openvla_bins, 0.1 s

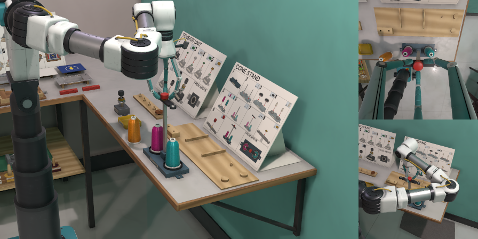R -51 -86 2046, 0 91 42, -6 41 -91, 34, tips 0 -24 199, 20 12 200, -21 12 200. Base. Camera 1037, 0 -91 -41

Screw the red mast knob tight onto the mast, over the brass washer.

128 128 128 128 151 138 35 128 128 128 128 128 128 128 128 128 128 128 128
